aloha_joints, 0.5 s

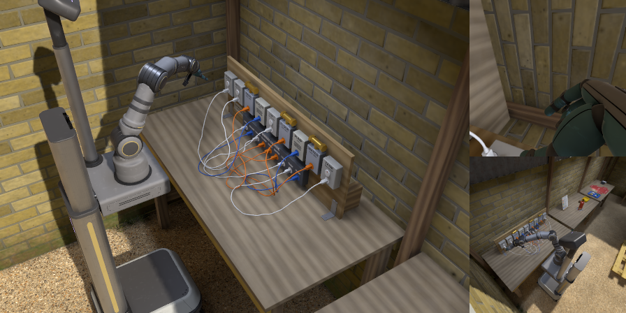R joints 2 27 43 93 -9 13 -70, 542 328 291, 69 0 -72, -1 100 0, 34, tips 13 7 104, 13 71 106, 6 36 62. Torso joints 585. Base. Camera -239 -1375 1318, 38 68 -63, 87 -49 -1
[0.042, 0.476, 0.746, 1.631, -0.150, 0.219, -1.229, 0.42, 0.013, 0.007, 0.104, 0.013, 0.071, 0.106, 0.006, 0.036, 0.062, 0.585, 0.000, 0.000, 0.000]

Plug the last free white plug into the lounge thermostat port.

done
